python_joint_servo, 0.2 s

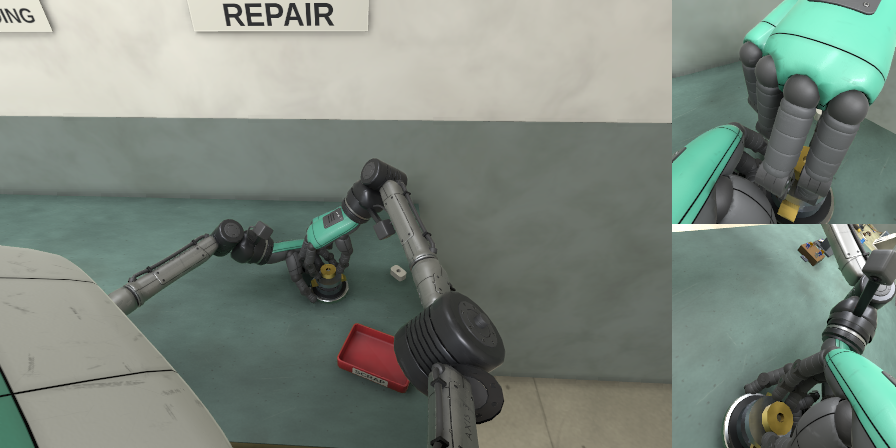R joints 77 13 -51 38 88 -90 -84, 611 -92 64, 0 0 -100, -20 98 0, 29, tips 15 25 125, 24 70 126, 6 69 125, -9 40 60, -21 39 55. L joints 69 7 -65 39 109 -49 -11, 616 -82 14, -37 -60 -71, -85 52 0, 47, tips 15 -6 125, 15 -91 126, 6 -45 63, -10 -43 56, -22 -42 51. Torso joints 241. Base. Camera 41 -168 687, 75 8 -66, 8 -100 -2
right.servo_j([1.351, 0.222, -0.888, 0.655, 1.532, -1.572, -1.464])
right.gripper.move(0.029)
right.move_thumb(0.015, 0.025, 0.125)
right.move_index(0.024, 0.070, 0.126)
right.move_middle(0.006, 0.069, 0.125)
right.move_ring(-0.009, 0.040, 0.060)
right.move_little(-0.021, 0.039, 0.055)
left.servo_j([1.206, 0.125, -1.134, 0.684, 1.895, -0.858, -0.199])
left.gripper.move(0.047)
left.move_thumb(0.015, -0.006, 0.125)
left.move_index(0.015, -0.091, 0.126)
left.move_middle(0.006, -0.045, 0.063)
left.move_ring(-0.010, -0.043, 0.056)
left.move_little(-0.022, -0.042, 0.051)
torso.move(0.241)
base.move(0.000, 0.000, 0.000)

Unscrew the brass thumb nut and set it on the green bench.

right.servo_j([1.334, 0.242, -0.882, 0.699, 1.529, -1.553, -1.419])
right.gripper.move(0.031)
right.move_thumb(0.016, 0.024, 0.124)
right.move_middle(0.006, 0.071, 0.125)
right.move_little(-0.021, 0.039, 0.054)
left.servo_j([1.206, 0.124, -1.135, 0.684, 1.895, -0.857, -0.200])
left.gripper.move(0.033)
left.move_thumb(0.016, -0.033, 0.122)
left.move_index(0.016, -0.064, 0.124)
left.move_middle(0.006, -0.044, 0.063)
left.move_ring(-0.011, -0.042, 0.056)
left.move_little(-0.021, -0.042, 0.050)
